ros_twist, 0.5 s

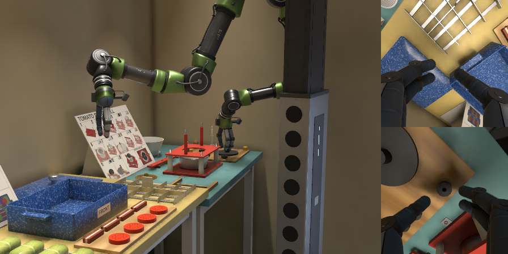R 315 -172 70, 0 0 -100, -83 56 0, 41, tips 0 -30 145, 12 29 147, -12 29 147. L 353 630 253, 0 0 -100, -79 61 0, 27, tips 0 23 145, 12 -21 147, -12 -21 147. Base. Camera -733 1902 536, 50 -85 -16, -86 -51 0

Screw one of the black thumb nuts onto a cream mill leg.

right_twist: {linear: {x: 0.004, y: -0.001, z: -0.066}, angular: {x: 0.01, y: -0.01, z: 0.00}}
right_gripper: {position: 0.035}
right_thumb: {thumb_x: 0.000, thumb_y: 0.008, thumb_z: -0.002}
right_index: {index_x: 0.000, index_y: -0.009, index_z: -0.001}
right_middle: {middle_x: 0.000, middle_y: -0.009, middle_z: -0.001}
left_twist: {linear: {x: 0.001, y: 0.000, z: 0.000}, angular: {x: 0.00, y: 0.00, z: 0.00}}
left_gripper: {position: 0.027}
left_thumb: {thumb_x: 0.000, thumb_y: 0.000, thumb_z: 0.000}
left_index: {index_x: 0.000, index_y: 0.000, index_z: 0.000}
left_middle: {middle_x: 0.000, middle_y: 0.000, middle_z: 0.000}
cmd_vel: {linear: {x: 0.000, y: 0.000}, angular: {z: 0.000}}
